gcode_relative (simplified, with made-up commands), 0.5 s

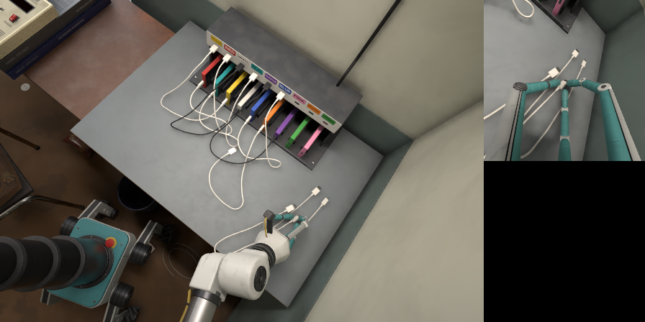R 344 -639 16, 61 -38 -70, -33 -92 21, 16, tips 0 -16 200, 11 7 199, -11 8 199. Base. Camera 180 -464 841, 32 3 -95, 33 -94 8

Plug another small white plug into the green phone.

G91 G1 X0.0 Y0.0 Z0.0 A0.0 B0.0 C0.0 S14.9
M100 (thumb) 0.0 2.3 0.2
M100 (middle) -0.8 -1.2 0.3
